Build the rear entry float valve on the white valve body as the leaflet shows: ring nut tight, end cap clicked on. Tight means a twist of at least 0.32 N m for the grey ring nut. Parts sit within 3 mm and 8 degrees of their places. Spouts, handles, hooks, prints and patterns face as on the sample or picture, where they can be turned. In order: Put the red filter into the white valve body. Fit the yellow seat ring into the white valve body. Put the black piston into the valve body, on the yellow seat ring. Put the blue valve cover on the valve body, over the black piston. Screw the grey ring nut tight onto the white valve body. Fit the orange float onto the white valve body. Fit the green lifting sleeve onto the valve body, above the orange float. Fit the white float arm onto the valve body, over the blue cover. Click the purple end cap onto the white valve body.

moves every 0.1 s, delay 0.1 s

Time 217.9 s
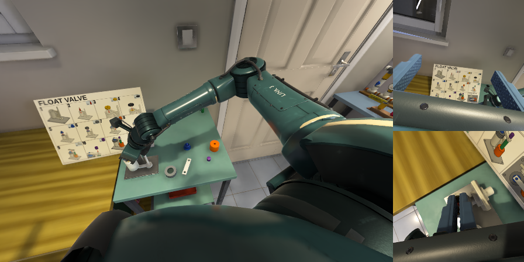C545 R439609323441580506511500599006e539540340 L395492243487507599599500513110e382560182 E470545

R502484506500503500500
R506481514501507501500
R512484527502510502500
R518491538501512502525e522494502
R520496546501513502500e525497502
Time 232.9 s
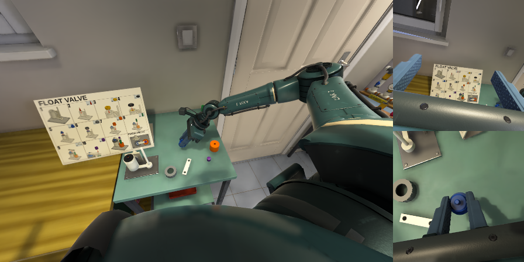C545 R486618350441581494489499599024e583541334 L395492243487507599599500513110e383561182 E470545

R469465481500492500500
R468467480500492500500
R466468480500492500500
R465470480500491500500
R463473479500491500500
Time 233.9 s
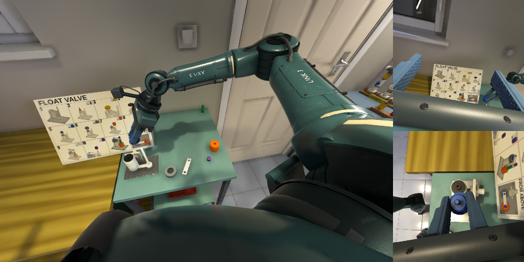C545 R447588326447581475456500590024e550529340 L395492243487507599599500513110e383560182 E470545

R486526492500495501500
R492528495500496500500
R496523498
R499516500
R501508500
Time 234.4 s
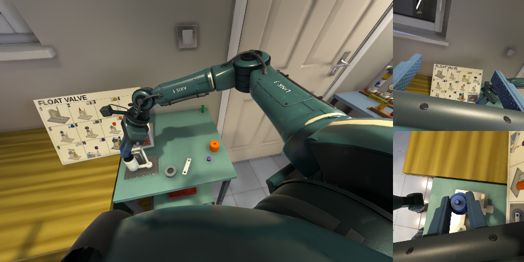C545 R440601322450581470448500585024e540537340 L395492243487508599599500513110e383560182 E470545

hold
R500500500
R500500500500499500500
hold
R500500500500500500500
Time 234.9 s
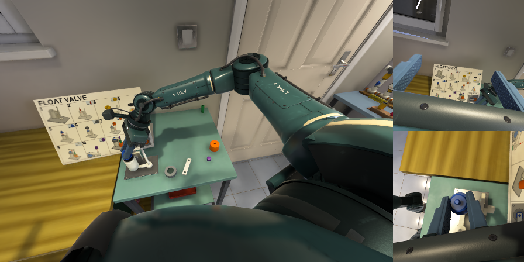C545 R440603322450581470447499585024e540538340 L395492243487507599599500513110e383560182 E470545

hold
hold
R500502500
R500504500
R500505500
R500505500500501500500
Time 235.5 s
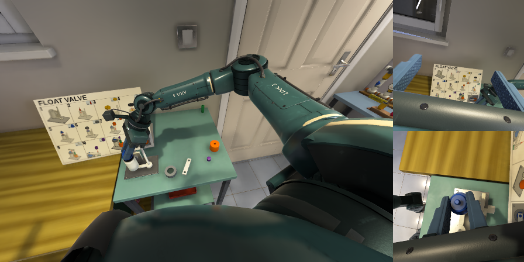C545 R440604322450581470447499585024e540539340 L395492243487507599599500513110e383560182 E470545

R500505500
R500505500
hold
R500501500500500500510
hold
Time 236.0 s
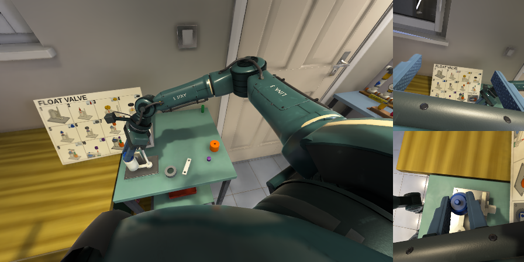C545 R440606322450581470448500585024e539540340 L395492243487507599599500513110e383560182 E470545

hold
hold
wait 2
R501490500501499499500
R502478500501499498500
R506469497503499496500
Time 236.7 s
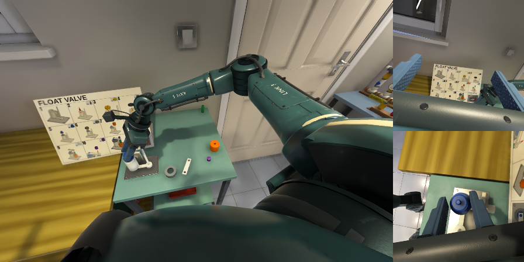C545 R440603322451582470447499585034e539539340 L395492243487507599599500513110e383560182 E470545

R512467493504498494531e502467498
R520472490505497492500e505466497
R529482487506497491500e511472497
R536494486507497490500
R541505487507496490500
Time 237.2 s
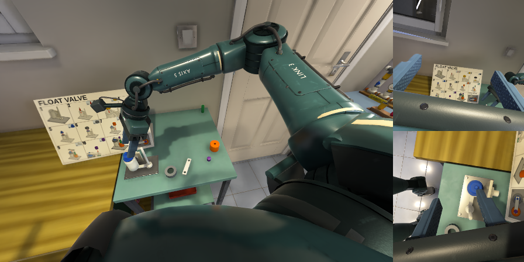C545 R451589317463590477444498583059e543523339 L395492243487507599599500513110e383560182 E470545

R541515491508496490500
R539523497508496489500
R534530504507496489500
R529534509507497489500
R522535511507497490500e490505501
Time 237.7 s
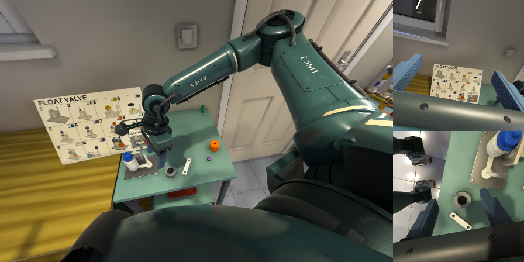C545 R472601315483598489438498578065e549518338 L395492243487507599599500513110e383560182 E470545

R515535512506497491500e483506500
R508532510505497493500e481509500
R504527506505498494500e482510500
R502520503503499496500
R501514501502499498500
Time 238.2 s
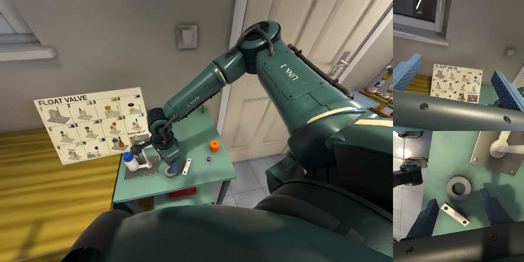C545 R478618320498600499434500575065e541523338 L395492243487507599599500513110e383561182 E470545

R500508501
R500502500
hold
hold
R500510499
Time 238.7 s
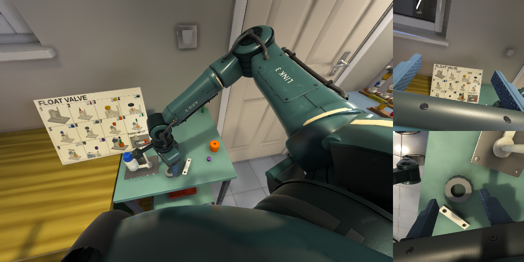C545 R478621320499600500433499575065e539525339 L395492243487507599599500513110e383561182 E470545

R499520499500501499500
R499522499e496520502
R500519500e500522502
R501514500e500515501
R500509500
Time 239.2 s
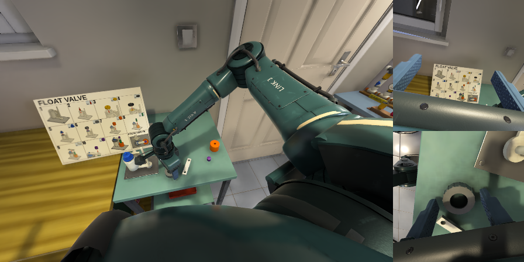C545 R478630320500600500434500575065e537532339 L395492243487508599599500513110e382560182 E470545

R499504501
R500502500
hold
R500500499500500500472
hold
hold
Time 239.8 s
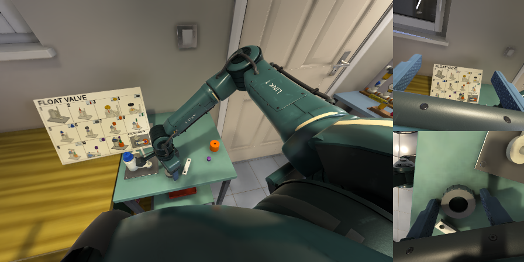C545 R478632320500600500434500575062e537534339 L395492243487507599599500513110e383560182 E470545

hold
hold
hold
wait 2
R501490497500497500500
R501479493500494500500
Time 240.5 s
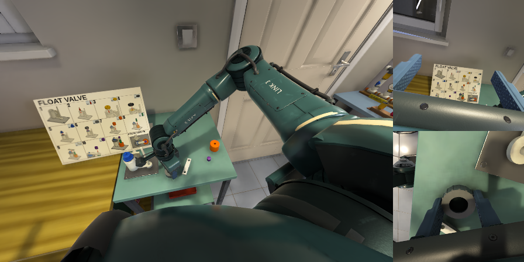C545 R478632320500600500434500575046e537534339 L395492243487507599599500513110e383560182 E470545

R499471483500492500500
R496467475500490500500
R489464473500489500500
R482463477500489500500
R474464487500490500500
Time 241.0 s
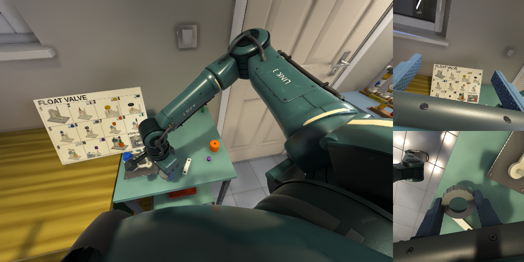C545 R476616310500600501423499563046e536525338 L395492243487507599599500513110e382560182 E470545

R466466497499490500500
R462471507499490500500
R460476516500491500500
R460481523501491500500e477499491
R461487527500491500500e477503491
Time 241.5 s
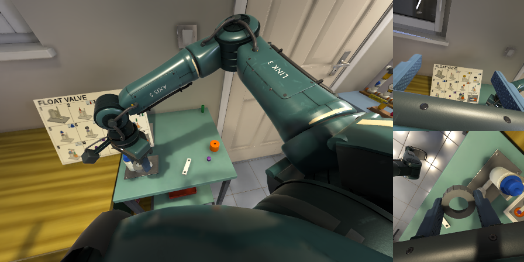C545 R457599310500600500412500547046e525520334 L395492243487507599599500513110e383560182 E470545

R466495526500492500500
R474503522501492501500
R485511514501493501500
R494518507500495500500
R498518503
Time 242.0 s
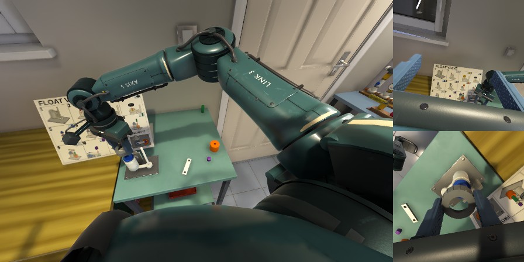C545 R441598322500600500406500533046e514525330 L395492243487507599599500513110e383561182 E470545

R499515501
R500509500
hold
hold
hold
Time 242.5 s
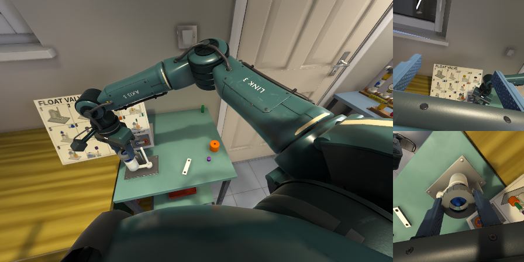C545 R441604323500600500405500531046e513529329 L395492243487507599599500513110e383561182 E470545

R500500500
R500503500501501501500
R501505499
R501505499500500500500
R500505500
R499506500
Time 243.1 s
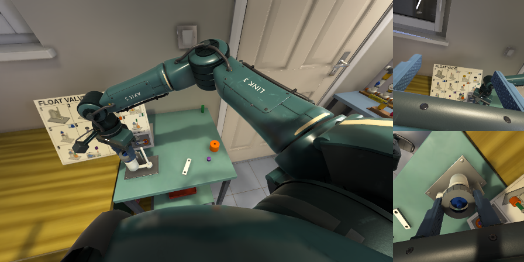C545 R441606322499600501405499532046e513529330 L395492243487507599599500513110e383561182 E470545

R500506500
R500505500
R500505500
R500505500
R500505500
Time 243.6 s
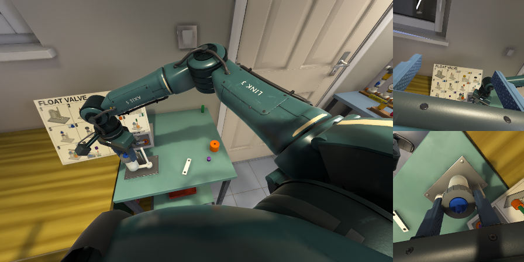C545 R441609322500600501405499532046e512531330 L395492243487507599599500513110e383561182 E470545

R500505500
R500506501
R500507500
R500500500500500500500
hold
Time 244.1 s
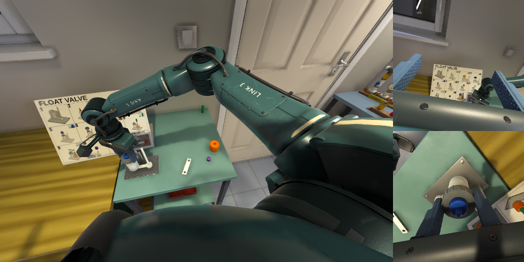C545 R440610323500600501405500532046e512532330 L395492243487507599599500513110e382561183 E470545

hold
hold
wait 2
R501501500
R501501500500504500500
R501502500500522500500
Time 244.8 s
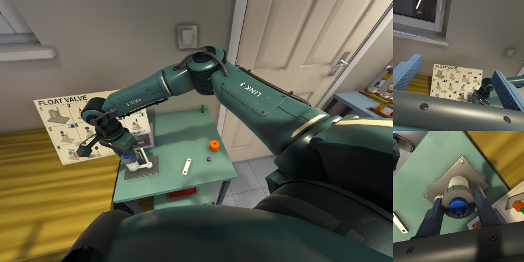C545 R441610322500600501405500532046e512532329 L395492243487507599599500513110e383561182 E470545

R500502500501542501500
R501502500501551501500
R501502500501552501500
R501502500501552501500
R501502500501552501500e498492498
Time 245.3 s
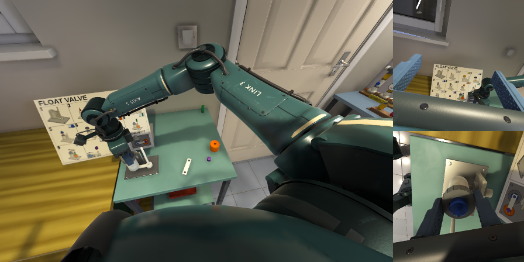C545 R441610322500600500450500587046e512531329 L395492243487507599599500513110e383561182 E470545

R501502500501552501500
R501501500501553500500
R501501499501553500500
R501501499501552500500
R501501499501552500500
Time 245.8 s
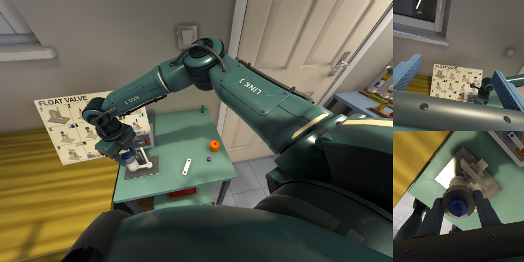C545 R441611323500600500546500589046e511528328 L395492243487507599599500513110e383561182 E470545

R501501499501552500500e495490495
R501501499501552500500
R501501499501552500500
R501501499501552500500
R500501499501552500500
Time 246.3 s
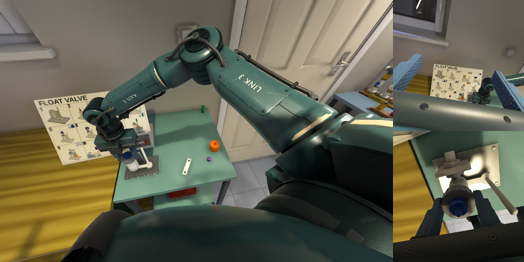C545 R441611323499600500600501509046e509523326 L395492243487507599599500513110e383561182 E470545

R500501499501553500500
R500501499501552500500
R500501499500552500500
R500501499500548500500
R500501499500530500500
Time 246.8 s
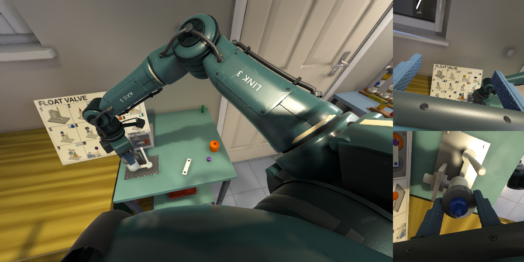C545 R441611323499600500561501421046e507519323 L395492243487507599599500513110e383561182 E470545

hold
hold
hold
R499501499500500499511
hold
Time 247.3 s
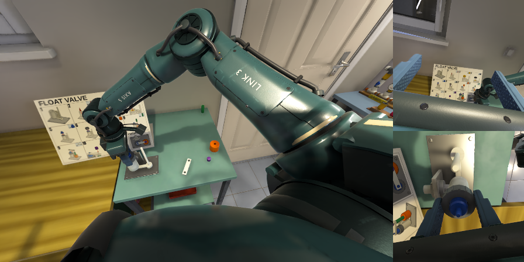C545 R441611323499600501539501408046e506517322 L395492243487507599599500513110e383561182 E470545

hold
hold
R500500501500488500500
R500500501500466500500
R500500500500452500500e503505504
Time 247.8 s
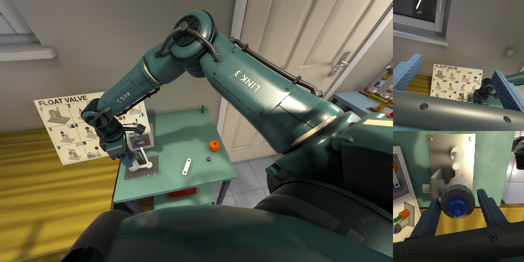C545 R441611322500600501545500411057e506518322 L395492243487507599599500513110e383561182 E470545

R501500500500448500500
R500500500500447500500
R500500500500447500500
R500500500500447500500
R500500500500447499500
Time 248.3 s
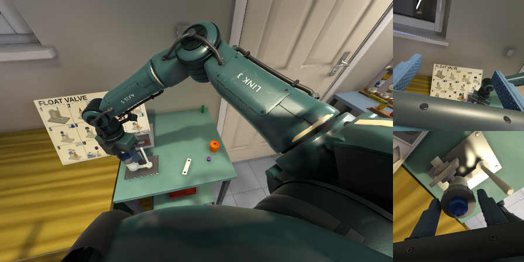C545 R441611323500600501599501487057e508522325 L395492243487507599599500513110e383561182 E470545

R500500500500447500500
R500500500500448500500
R500500500500448500500
R500500500500447500500
R500501500500447499500
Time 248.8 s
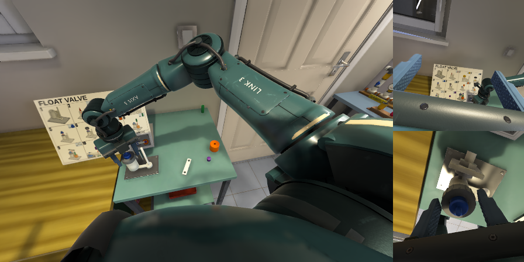C545 R441611322499600501563500577057e510527328 L395492243487507599599500513110e383561182 E470545

R500500500500447499500e501504501
R500500500500447500500
R500500500500447500500
R500501500500447500500
R500500500500448500500
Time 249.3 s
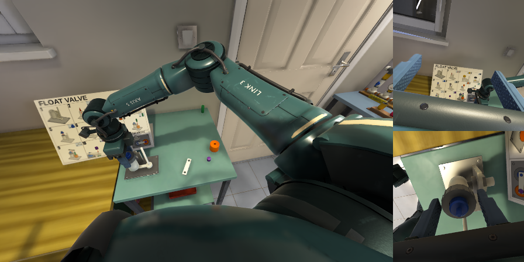C545 R441611322500600501467499594057e511530329 L395492243487507599599500513110e383561182 E470545

R500500500500448499500
R500500500500447499500
R500500500500447500500e501502501
R500500500500447500500
R500500500500447499500
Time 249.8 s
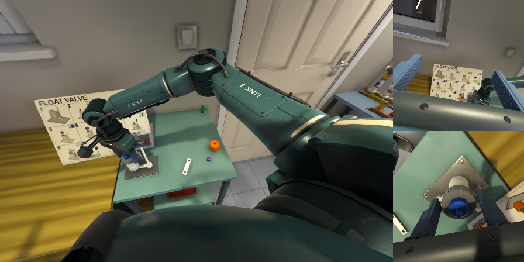C545 R441611322499600501403499522057e512533330 L395492243487507599599500513110e383561182 E470545

R500500500500447499500
R500500500500447500500
R500500500500447500500
R500500500500447499500
R500500500500447499500
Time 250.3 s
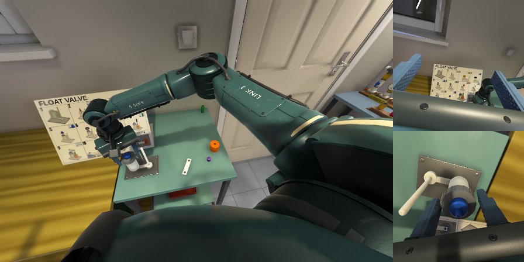C545 R441611323499600501430500429057e513535330 L395492243487507599599500513110e383561182 E470545

R500500500500460499500
R500500500500481500500
hold
hold
R500500500500501500480
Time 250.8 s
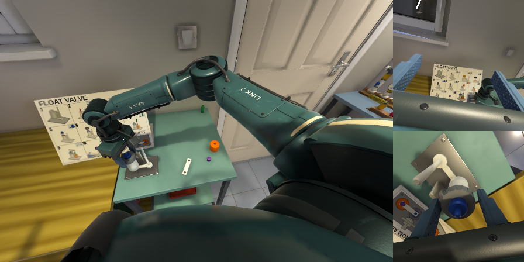C545 R441611322500600501480501402057e513537331 L395492243487507599599500513110e383561182 E470545

hold
hold
hold
hold
hold
R500500499500512500500e498497499
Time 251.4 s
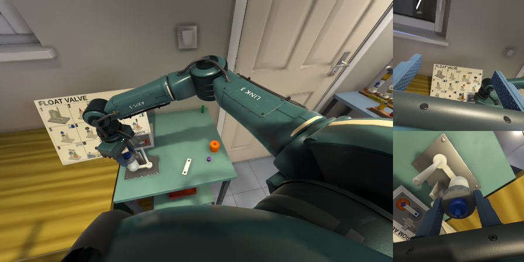C545 R441611323500600501479501402047e513537331 L395492243487507599599500513110e383561182 E470545

R500500499500534500500
R500500500500549500500
R500500500500553500500
R500500500500554501500e498494499
R500500500500554501500
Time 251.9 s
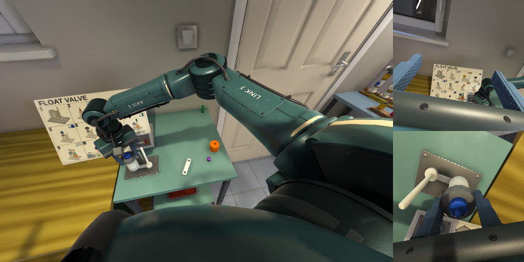C545 R441611323500600501418500443047e513534330 L395492243487507599599500513110e383561182 E470545

R500500500500554501500
R500500500501554501500
R500500500501554501500
R500500500501554501500
R500500500501554501500
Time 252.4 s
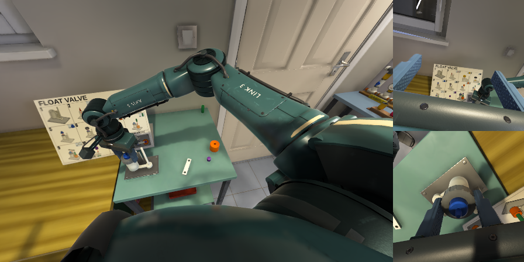C545 R441611322500600500405500532047e512533330 L395492243487507599599500513110e383561182 E470545

R500500500501553501500e498491498
R501500500501554501500
R501500500501554501500
R501500500502554500500
R501500500502554500500
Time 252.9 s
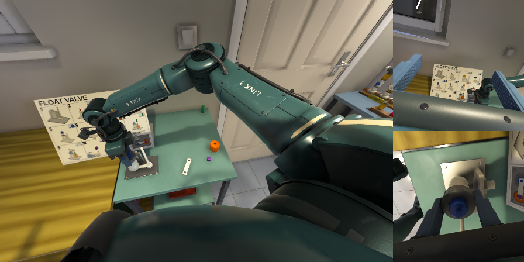C545 R441611322500600499479500598047e511530329 L395492243487507599599500513110e383561182 E470545

R501500500502554500500
R501500500502553500500
R501500499502553500500
R501500499501554499500e495488494
R501500499501554499500
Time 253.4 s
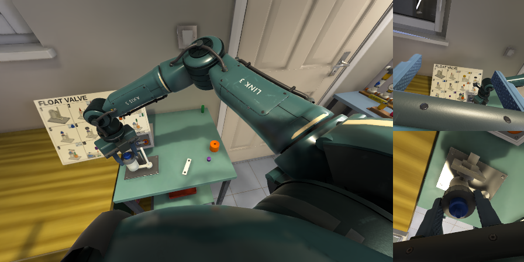C545 R441611323499600500573501569047e511527328 L395492243487508599599500513110e383561182 E470545

R501500499501554499500
R501500499501554499500
R500500499501554499500
R500500499500554499500
R500500499500554499500
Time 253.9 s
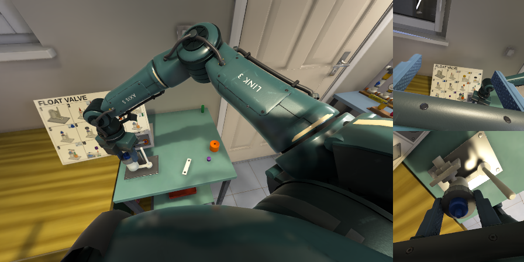C545 R441611323499600500596501472047e508522325 L395492243487507599599500513110e383561182 E470545

R500500499500554499500
R500500499500553500500
R500500499500541500500
R500500499500519500500
R500500499500505500500
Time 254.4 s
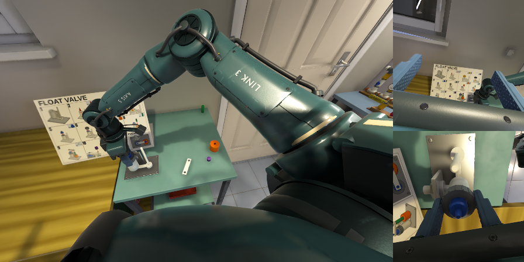C545 R441611323499600501533501406047e506517322 L395492243487507599599500513110e383561182 E470545

hold
hold
R500500499500499500510
hold
hold
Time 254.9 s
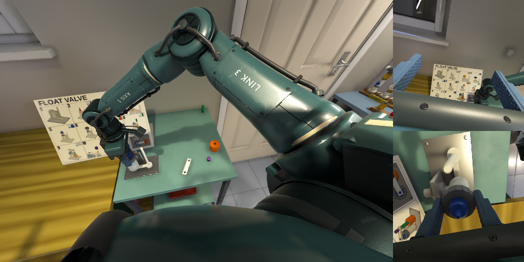C545 R441611323499600501529501404047e506517322 L395492243487507599599500513110e383561182 E470545

hold
R500500501500488500500
R500500501500466499500
R500500500500451499500
R500500500500447500500
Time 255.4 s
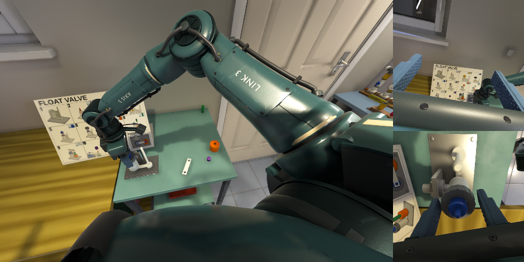C545 R441611322500600501560501420057e507520323 L395492243487507599599500513110e383561182 E470545

R500500500500446500500
R500500501500446500500
R500500500500446499500
R500500500500447499500
R500500500500447500500
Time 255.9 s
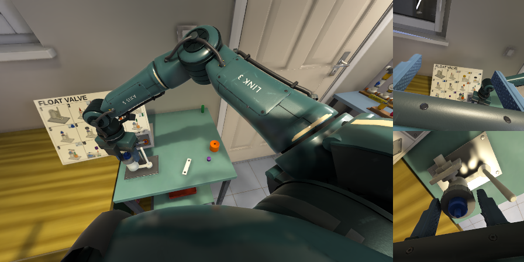C545 R441611322500600501600500500057e509524326 L395492243487507599599500513110e383561182 E470545

R500500500500446500500
R500500500500446499500e502505502
R500500500500446500500
R500500500500446500500
R500500500500447499500
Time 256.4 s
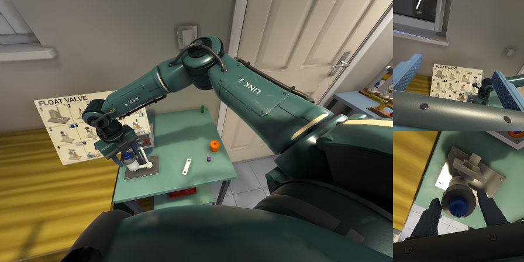C545 R441611322500600501551499586057e511528328 L395492243487507599599500513110e383561182 E470545

R500500500500447499500
R500500500500446500500
R500501500499446500500
R500500500499446500500e501503501
R500500500500446500500
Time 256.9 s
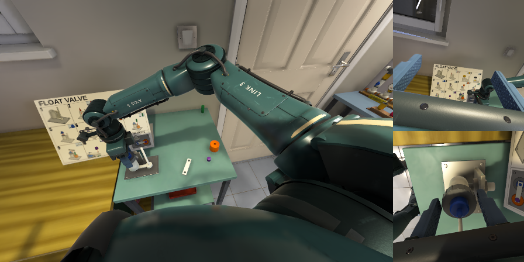C545 R441611322500600501453499588057e512532329 L395492243487507599599500513110e383561182 E470545

R500500500500446500500
R500500500500446499500
R500500500500446499500
R500500500500447500500
R500500501500447500500
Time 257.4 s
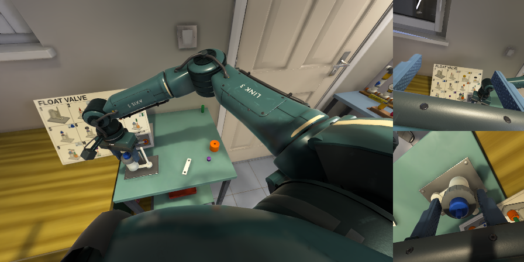C545 R441611322500600500400500504057e512534330 L395492243487507599599500513110e383561182 E470545

R500500500500446500500
R499500499500446500500e500501500
R500500500500446499500
R500500500500446499500
R500501500500459500500
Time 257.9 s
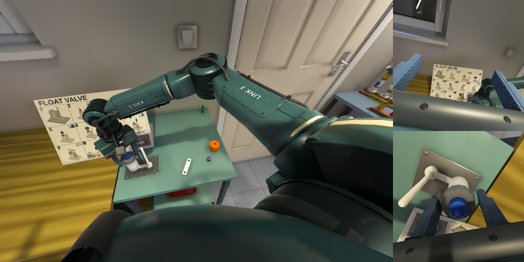C545 R441611323500600501445500417057e513536330 L395492243487507599599500513110e383561182 E470545

R500500500500481500500
R500500500500495500500
hold
R500500500500500500480
hold
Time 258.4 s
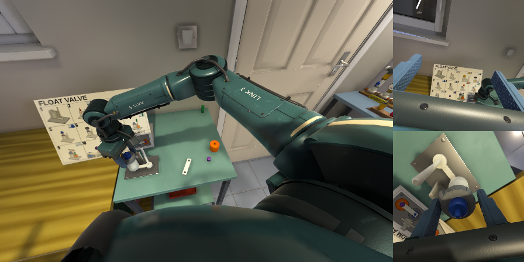C545 R441611323500600501480501402057e513537330 L395492243487507599599500513110e383561182 E470545

hold
hold
R500500500500513500500
R500500500500535500500
R500500500500549500500
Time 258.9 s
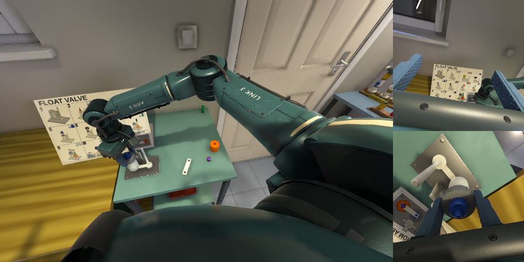C545 R441611323500600501472501404047e513537330 L395492243487507599599500513110e383561182 E470545

R500500500500553501500e498493499
R500500500501554501500
R500500500501554501500
R500500500501554501500
R500500500501553501500
